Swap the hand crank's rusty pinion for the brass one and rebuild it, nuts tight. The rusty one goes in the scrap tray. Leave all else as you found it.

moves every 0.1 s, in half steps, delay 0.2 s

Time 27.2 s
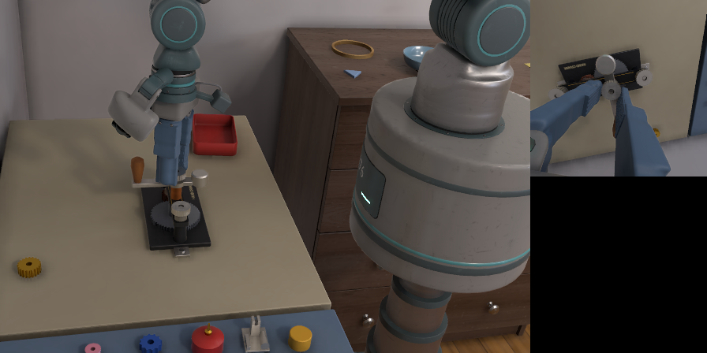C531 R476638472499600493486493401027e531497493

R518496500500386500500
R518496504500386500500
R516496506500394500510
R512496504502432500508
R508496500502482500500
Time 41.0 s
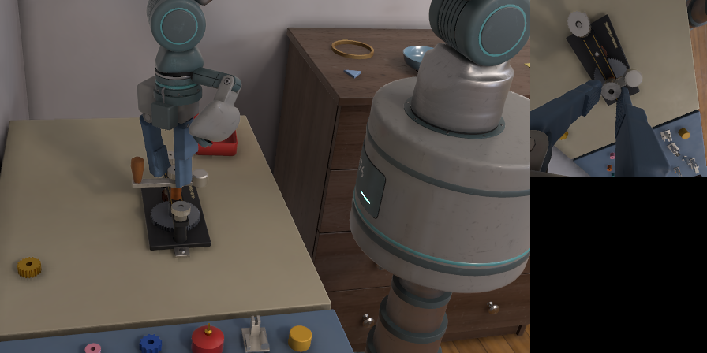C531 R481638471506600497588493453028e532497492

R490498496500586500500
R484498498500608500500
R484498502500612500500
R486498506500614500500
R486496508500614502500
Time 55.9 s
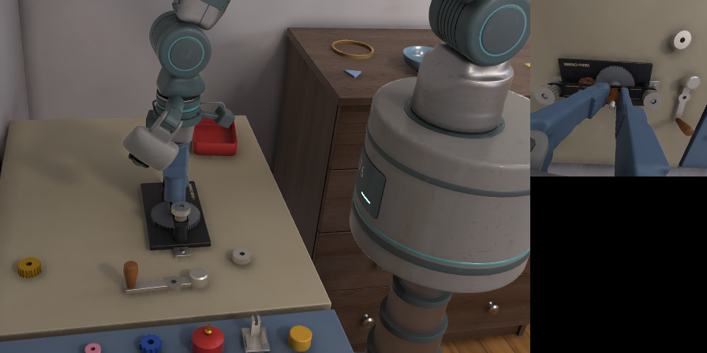C531 R479647473500600500500500400016e527502490

R502498502500500500500
hold
hold
R502490500
R502480500
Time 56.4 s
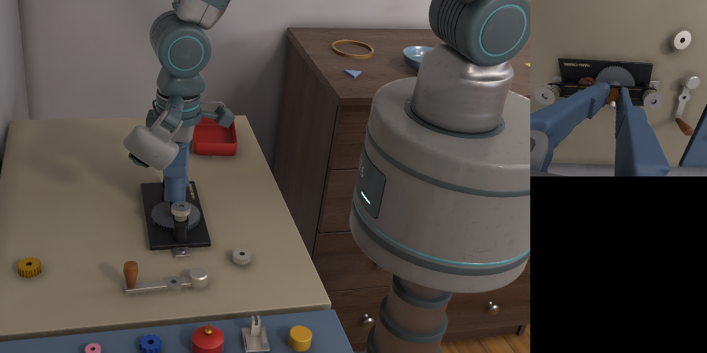C531 R479647473500600500500500400016e527501490

R502466500
R502454502
R502444502
R504440502
R510448504500508500500
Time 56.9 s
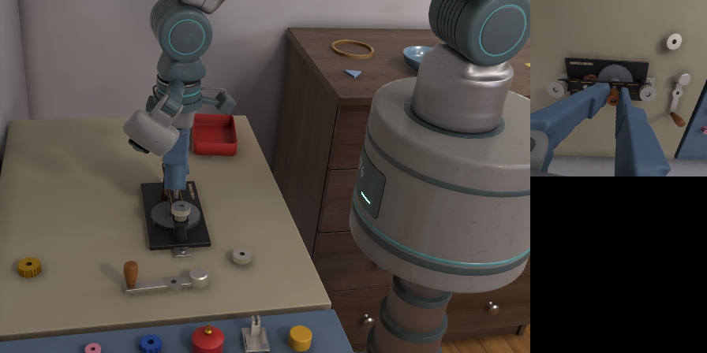C531 R479639473500600500500500400016e531498491

R520464506500520500500
R536496510500538500500
R550526514500554500500
R560544518500564500500
R562550520500568500500
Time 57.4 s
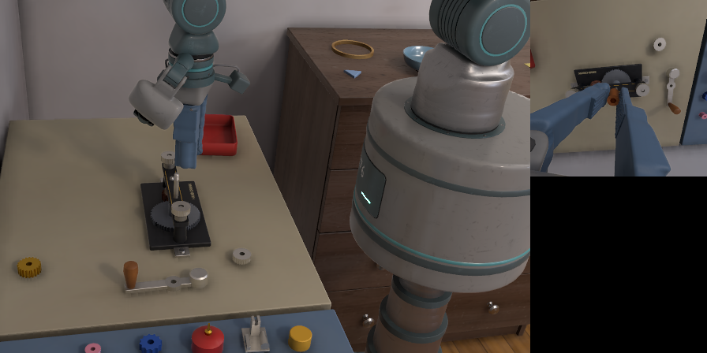C531 R484632474500600500481500402016e539492493

R564552518500568500500
R562554518500566500500
R548560514500552500500
R532562510500534500500
R516554506500516500500
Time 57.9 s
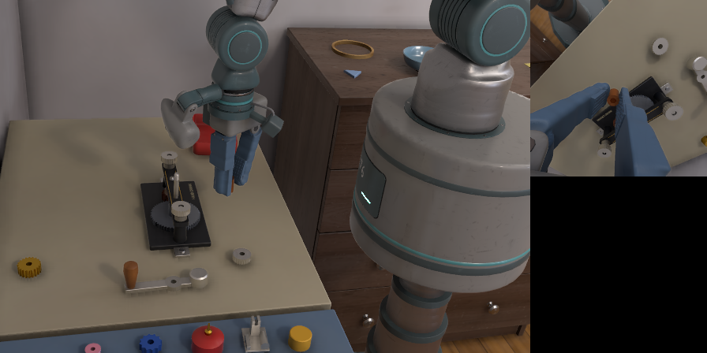C531 R500646479500600500429500429016e536494492

R506538502
R502526502
R502516502
R502510502
R502504500500500500510
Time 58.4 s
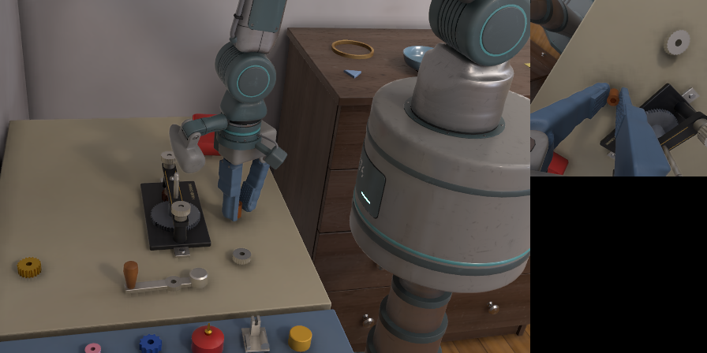C531 R502658480500600500422500437016e528502489

hold
hold
hold
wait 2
R500488500
R498478500
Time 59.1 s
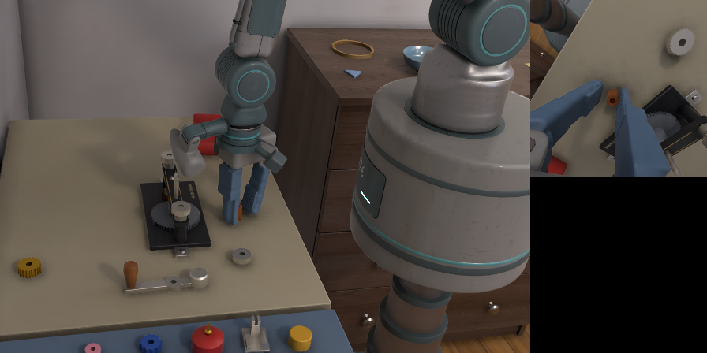C531 R502659480500600500422500437026e526503488

R498462500
R498450500500504500503
R492440494500520500500
R480438484498540502505
R462446474498564504500
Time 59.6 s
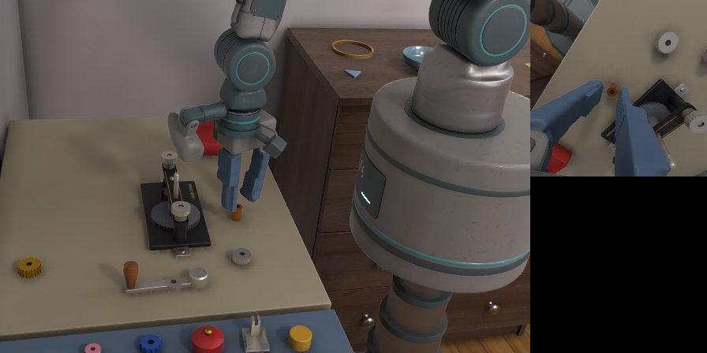C531 R502651479500600500421500439026e531498490

R450458466498586504503
R444466462500596504500
R444468462500598504503
R444470462500598506500
R448474466500592506500
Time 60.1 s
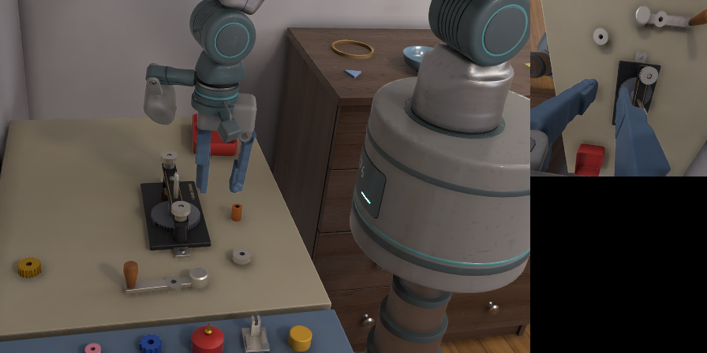C531 R490639471497600501400497502037e538493490

R460496472502572504500
R474522482502550504500
R488538492500524502500
R498536500
R502528504
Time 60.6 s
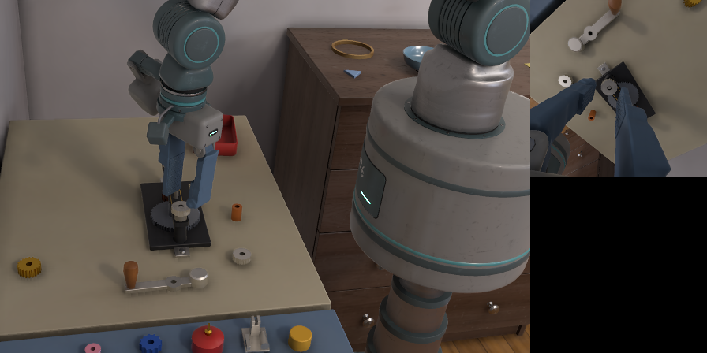C531 R479639464494600505422493562037e534497485

R504520502500500500494
R502510500
R504504498500500502478
R506500498
hold
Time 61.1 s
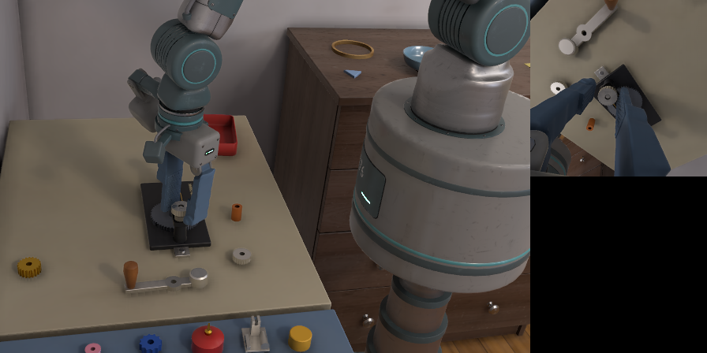C531 R479645464495600505422493562033e530501483

hold
R502496496500456498500
R500496492500410498500
R500496490500386500500
R502496488498384500500
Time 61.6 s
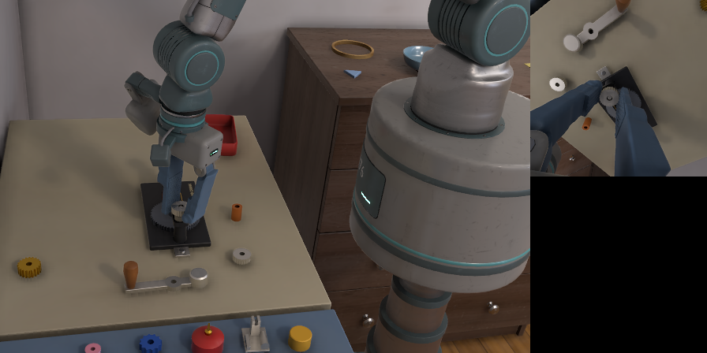C531 R479646463494600504411493546027e530501483

R504496490500384500500
R508496490500384500500
R510496490500384500500
R512496492498386500500
R514496494498386500500
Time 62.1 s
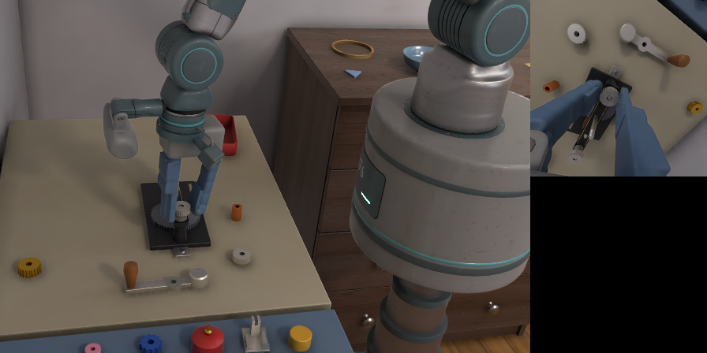C531 R480646459494600497415493448027e531501483

R514496496500386500500
R514496500500384500500
R516496502500384500500
R514496504500386498500
R514496508500386498500
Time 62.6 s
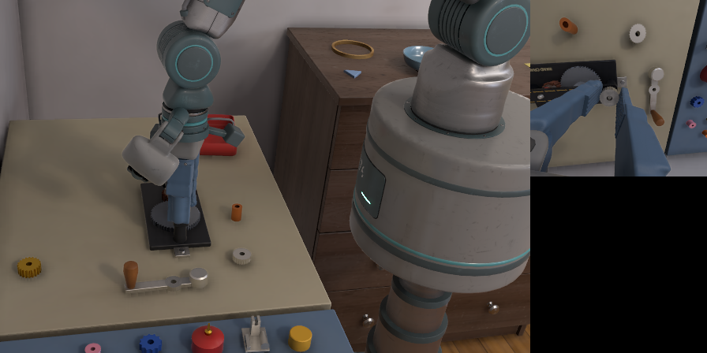C531 R483645457500600493500493400027e530501483

R512496510500386500500
R510496512498386500500
R508496512498386500500
R506496514500386500500
R504496514500386498500
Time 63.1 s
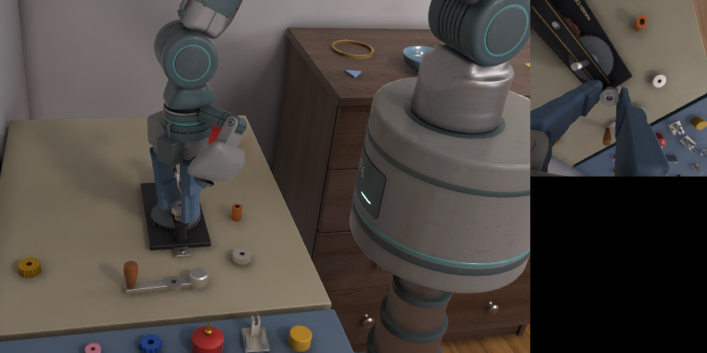C531 R486645459505600497585494448027e530501483

R500496514500386498500
R498496514500384498500
R496496512500384500500
R494496510500386500500
R492496510502386500500
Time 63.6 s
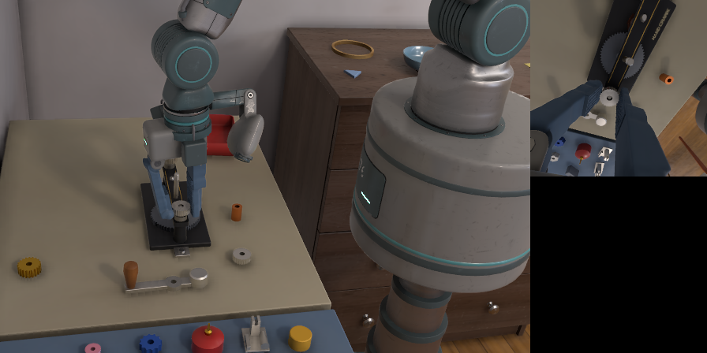C531 R486645463506600503588494546027e530502483

R490496506502386500500
R490496506502392500510
R496496506500430500500
R502496508500480500500
R508498506500542500500
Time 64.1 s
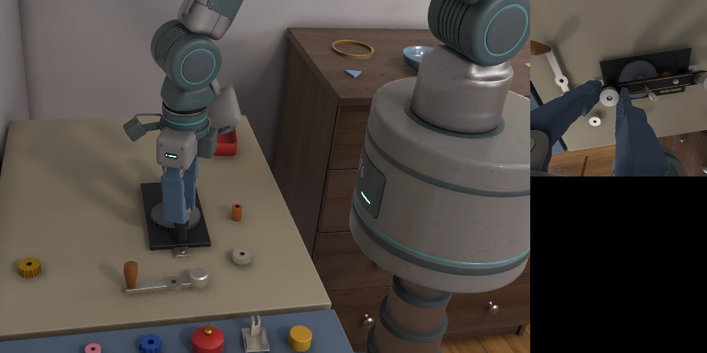C531 R483645465501600507511493599033e530501483

R514498500502588500500
R516498494502610500500
R516498490500614500500
R514498490498614500500
R512498488498614500500
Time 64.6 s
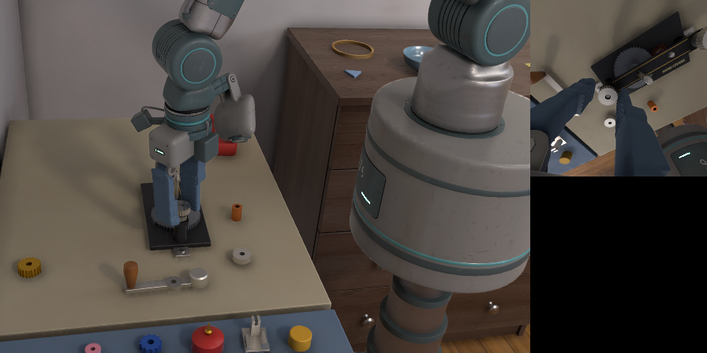C531 R486645464504600506563493578038e530501483

R508496486500614500500
R504496484500614500500
R500498484500614500500
R496498484498614500500
R494498486498614500500
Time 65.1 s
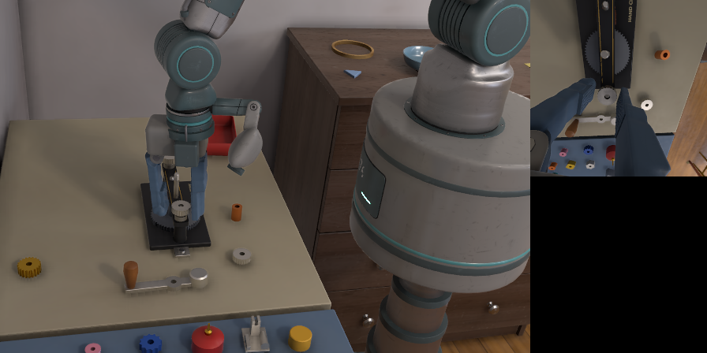C531 R487645460507600500599493487038e530501483

R490496488500614500500
R488498492500614500500
R486498494500614502500
R486498498500614502500
R484496500500614502500
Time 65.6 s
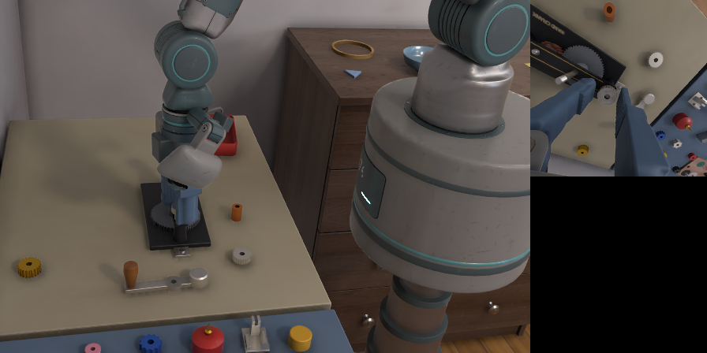C531 R485645457503600494540493409038e530501483

R484496504498614500500
R484498508498614500500
R488498512500614500500
R490498514502614502500
R492496516502614502500
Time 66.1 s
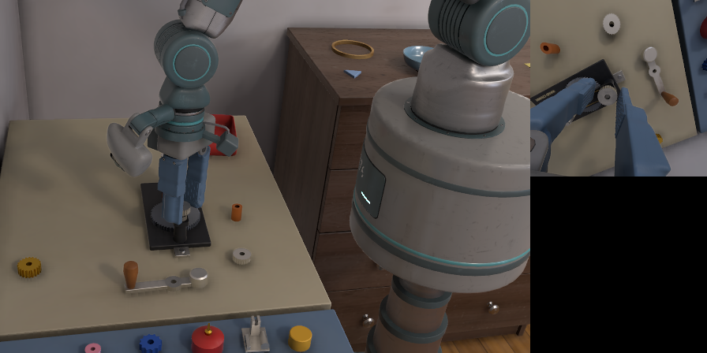C531 R480645457497600494443493418038e530501483

R496496518500614500500
R498498518500614500500
R502498520500614500500
R506498518500614502500
R508496516500608502482
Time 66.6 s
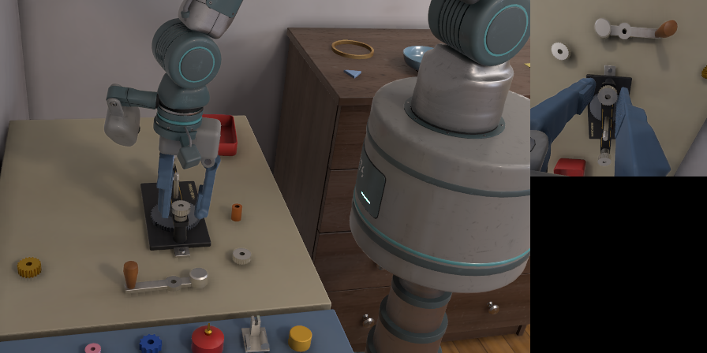C531 R478645461493600500400493506038e530501483

R510496508502568500500
R508498500500528500500
R504498500500504500500
hold
hold
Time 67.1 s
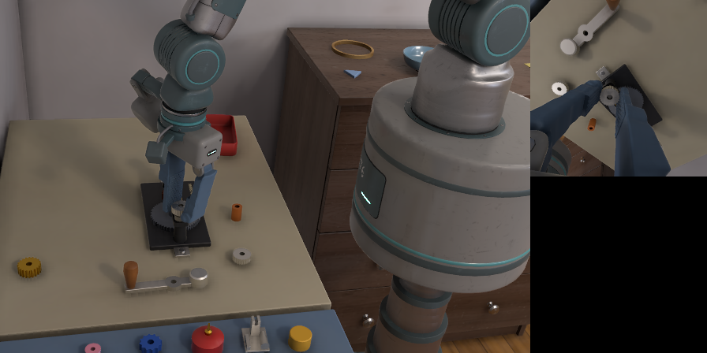C531 R480645463494600504423493563027e531501483

hold
hold
R500498496500454500500
R498496490500410500500
R498496486500388500500
R502496486500386500500
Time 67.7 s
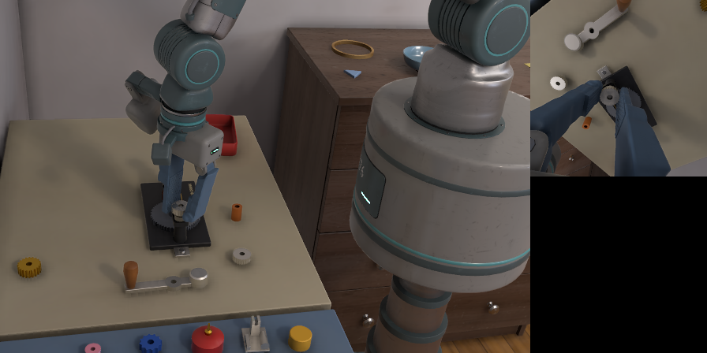C531 R480645463494600503411493545027e531501483

R504496486500386500500
R508496486500386500500
R510496488498384500500
R512496490498384498500
R514496492500386498500
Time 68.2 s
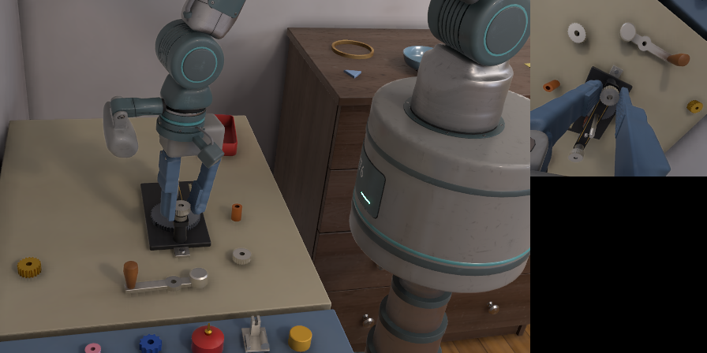C531 R480645459494600497415493448027e531501483

R516496494500386500500
R516496498498386500500
R518496500498386500500
R516496504498386500500
R516496506500386498500
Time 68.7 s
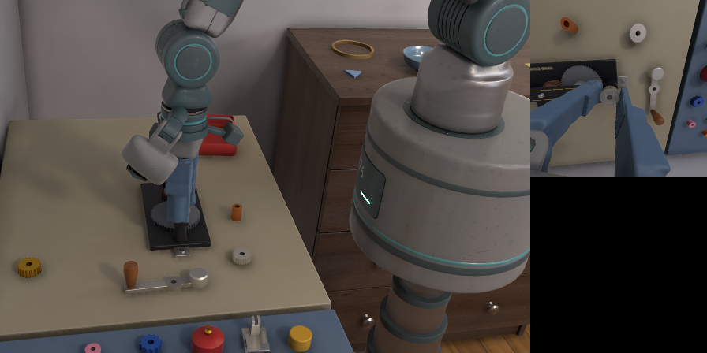C531 R483645457500600494500494400027e530501484

R514496510500386498500
R512496512500386498500
R510496514498386500500
R508496514498386500500
R504496516500386498500
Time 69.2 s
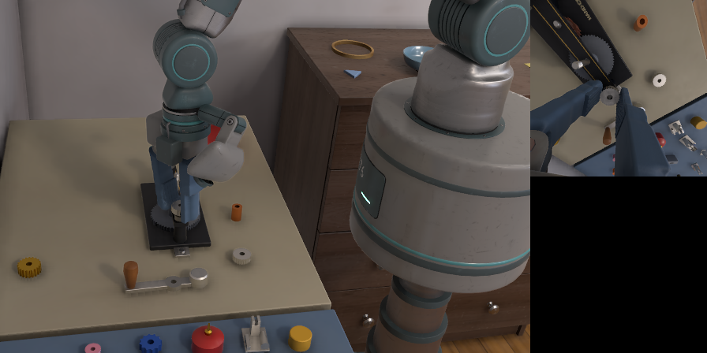C531 R486645459506600497585494448027e530501483

R502496516502386498500
R498496516500386498500
R496496514500386498500
R494496512500386500500
R492498510500386500500
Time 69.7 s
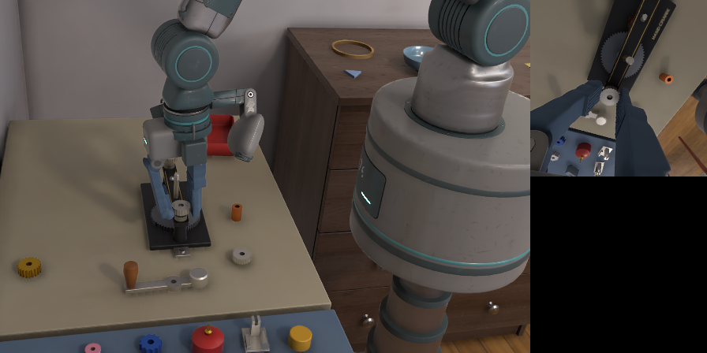C531 R486645463506600503588493546027e530501483

R490496508500386500500
R490496506502394500511
R494498506502432500500
R500498508500480500500
R508498506500542500500
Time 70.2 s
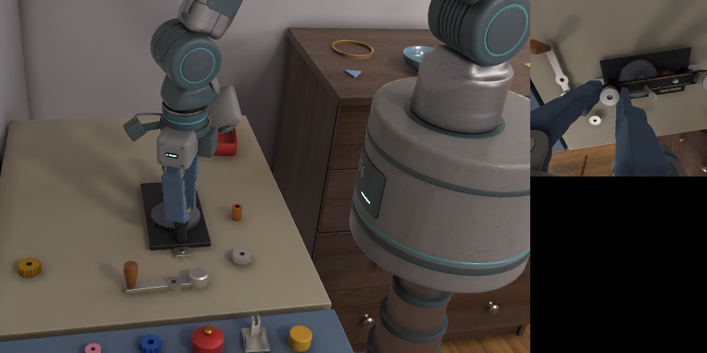C531 R483645465501600507512493599027e530501483

R514496500500588502500
R518496494502610500500
R518498492500614500500
R514498490500614500500
R510498488500614500500
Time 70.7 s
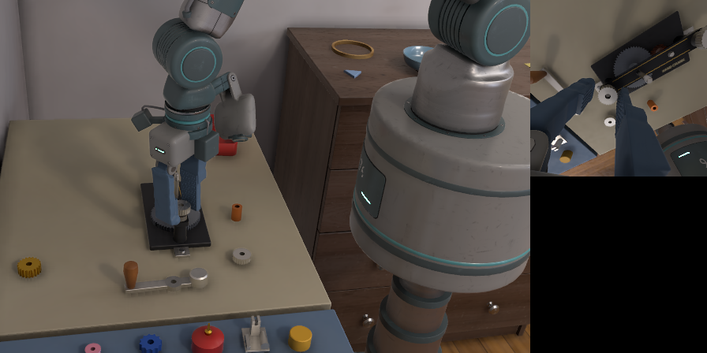C531 R486645464504600506563493578038e531501483

R506496484500614500500
R504498484500614500500
R500498484498614500500
R496498484498614500500
R494498486500614500500
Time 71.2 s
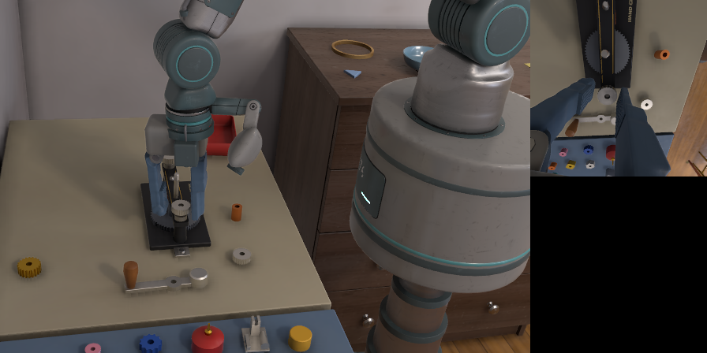C531 R487645460507600500599493487038e530501483

R492498488500614500500
R488496492500614502500
R486496496500614502500
R484496498500614502500
R484498500500614500500
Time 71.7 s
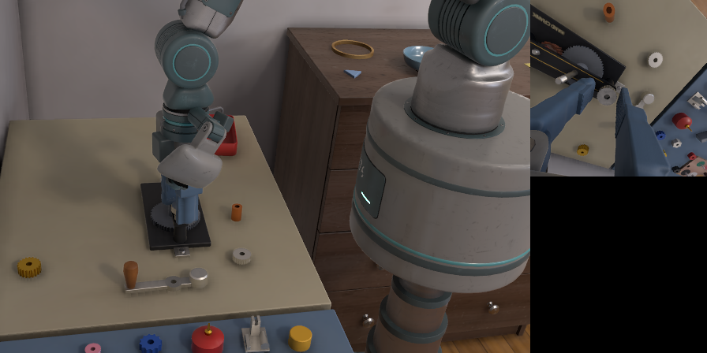C531 R485645457503600494540493409038e530501483

R484498504500614500500
R486498508500614502500
R488498512500614502500
R490496514500614502500
R490496516500614502500
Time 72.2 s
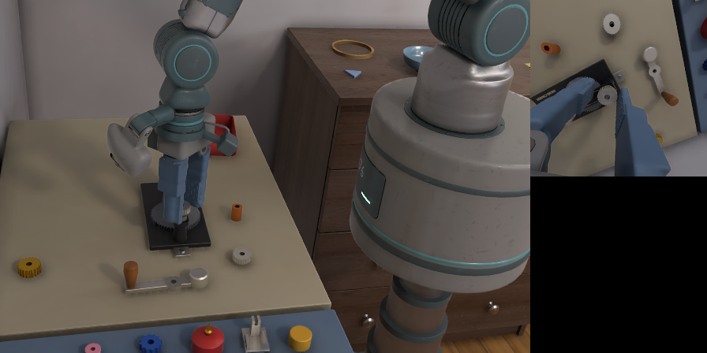C531 R480645457496600495443494418038e530501483

R494498516500614500500
R500498518500614500500
R502498520500614500500
R506496520500614500500
R508498516502606500482
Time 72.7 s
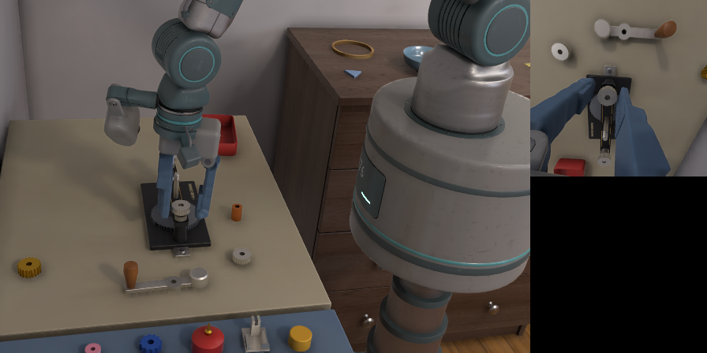C531 R478645461493600500400493506038e530501483

R510498508502570500500
R510498500
hold
hold
R502496500500500500492
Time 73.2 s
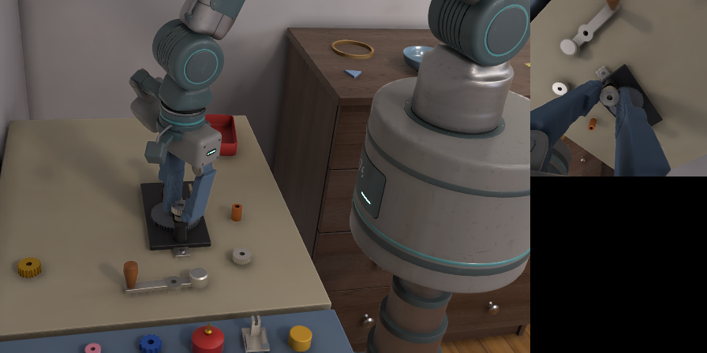C531 R480645463495600505422493563027e531501483

hold
hold
R500496496498454500500
R498496490498408500500
R498494488500386500500
R502494486500386502500
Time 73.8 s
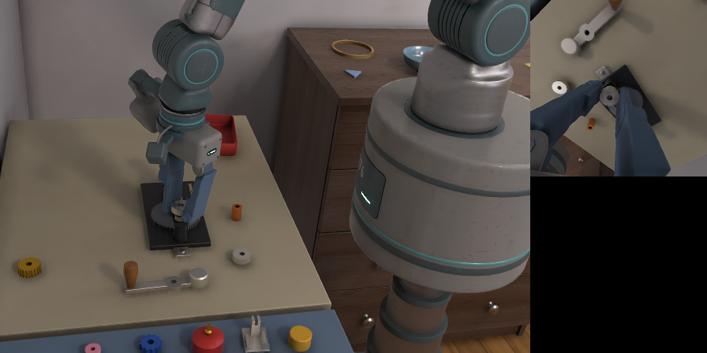C531 R480645463495600504416493554027e531501483

R504494486498386502500
R508494488498384500500
R510494488500384500500
R512494490500384500500
R514494492498386500500
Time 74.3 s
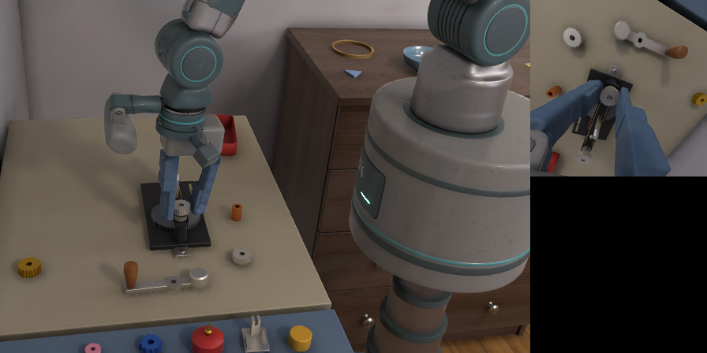C531 R479645459494600497410493457027e531501483

R516494494498386500500
R516494498500386500500
R516496500500386500500
R516494504498386498500
R516494506500386498500
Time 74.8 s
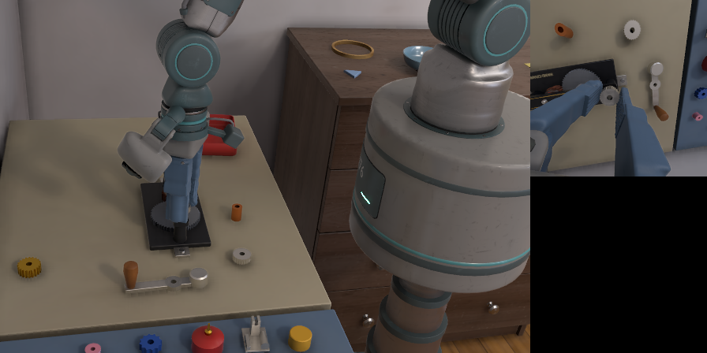C531 R482645457499600494490494401027e531501484

R514496510500386500500
R512496512500386500500
R510496514500386500500
R508494514500386498500
R504496514500386498500
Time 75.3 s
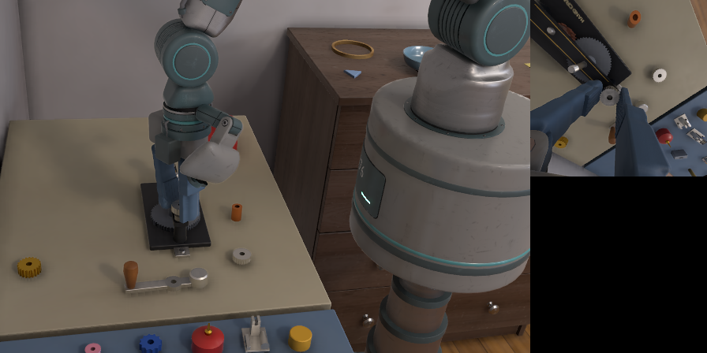C531 R486645459505600496580494440027e530501484

R502496516500386500500
R498496514500386500500
R496496514500386500500
R494496512500386500500
R492496510500386500500
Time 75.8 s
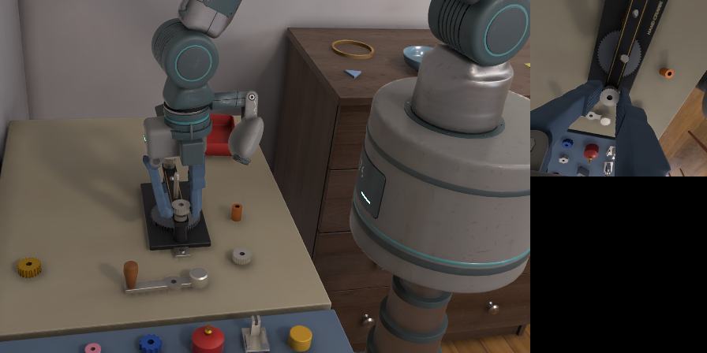C531 R486645462506600502593493537027e530501483

R490496508500386500500
R490496506502392500511
R494496506502430500500
R500496508500480500500
R508496506500542500500
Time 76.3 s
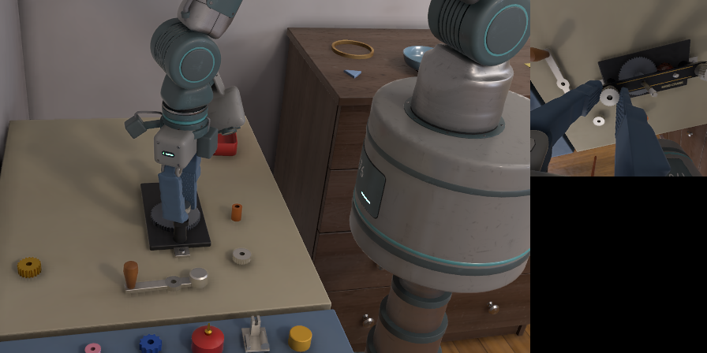C531 R483645465501600507518493598027e530501483

R516496500500588500500
R518498494500610500500
R516498490500614500500
R512498490500616500500
R510498486500614500500
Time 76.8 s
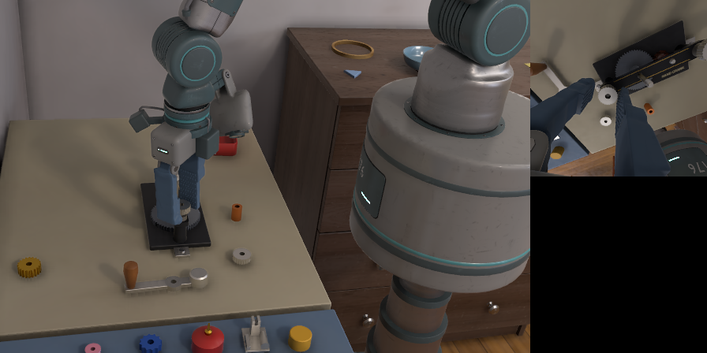C531 R485645465504600506554493584038e531501483

R508498486500614500500
R504498484500614500500
R500496484500614500500
R496496484500614500500
R494498486498614502500
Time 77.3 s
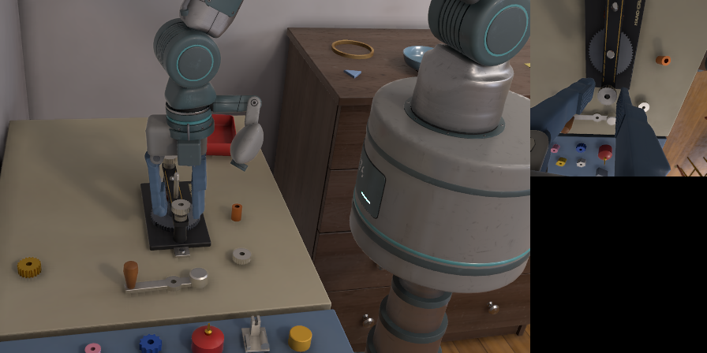C531 R487645461507600500600493497038e531501483

R492498490498614502500
R488498492500614500500
R486496494500614500500
R484498496500614500500
R484496502500614502500
